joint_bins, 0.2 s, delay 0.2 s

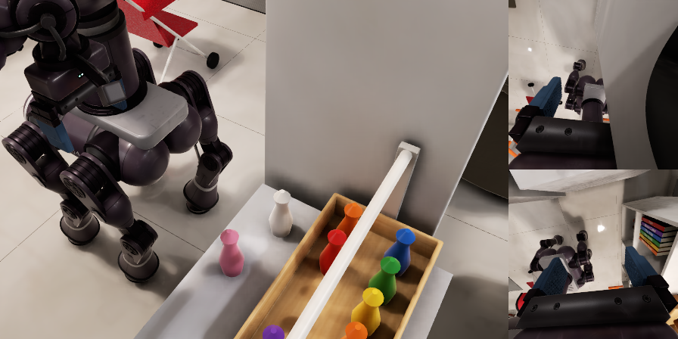R joints 7 90 33 143 96 -96 55, 446 -355 277, 4 0 -100, 0 -100 0, 94. L joints 109 61 -63 131 97 -94 96, 523 86 298, 0 0 -100, 0 -100 0, 94. Torso joints 117. Camera 927 -657 731, -37 56 -74, 84 54 -1

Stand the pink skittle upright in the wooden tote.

138 137 100 126 103 154 136 157 128 128 128 128 128 128 128 255 128
